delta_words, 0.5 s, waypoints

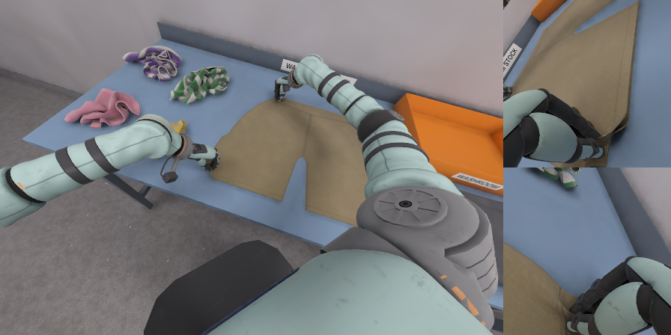R 162 461 627, 0 100 0, -46 0 89, 0, tips 13 30 105, 18 41 105, 3 40 106. L -86 462 265, 0 100 0, -88 0 -47, 0, tips 13 -37 105, 17 -48 105, 4 -47 105. Base. Head -29 49. Camera 1276, 9 86 51, 99 -10 0

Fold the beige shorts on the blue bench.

R up 5 tipaway 0t506541475i497477486m502485490 L up 7 tipaway 0t506460474i498526485m501515492 B500500500
